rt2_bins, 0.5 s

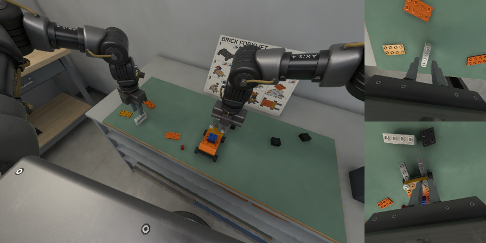R 506 -16 94, 0 0 -100, -14 -99 0, 16. L 480 362 95, -1 0 -100, -25 -97 0, 29. Base. Head 19 52. Camera 121 25 585, 59 20 -78, 33 -94 0

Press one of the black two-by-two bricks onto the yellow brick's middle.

0 131 126 144 128 128 113 218 128 128 128 128 128 128 187 128 128 128 128 128
